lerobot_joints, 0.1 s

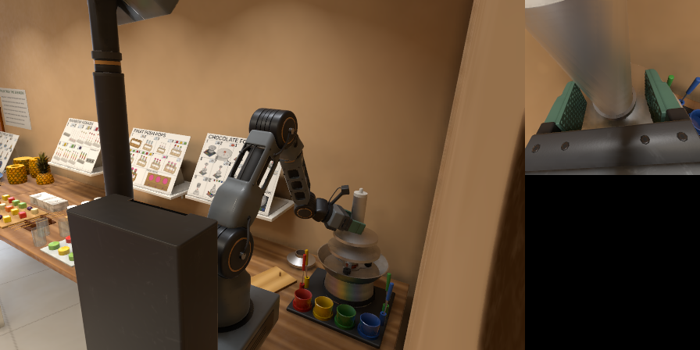R joints 9 31 117 -115 53 -30, 543 -219 282, 47 -81 -34, -87 -50 0, 72. Torso joints 580. Base. Camera -481 -359 727, 86 42 -28, 44 -90 4
{"j1.pos": 9.5, "j2.pos": 30.9, "j3.pos": 117.4, "j4.pos": -114.6, "j5.pos": 52.9, "j6.pos": -30.4, "grip.pos": 76, "t1.pos": 580.3, "forward.pos": 0.0, "left.pos": 0.0, "turn_left.pos": 0.0}

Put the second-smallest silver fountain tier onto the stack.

{"j1.pos": 6.1, "j2.pos": 27.6, "j3.pos": 121.4, "j4.pos": -112.6, "j5.pos": 54.2, "j6.pos": -30.4, "grip.pos": 76, "t1.pos": 580.3, "forward.pos": -0.2, "left.pos": 0.0, "turn_left.pos": 0.0}
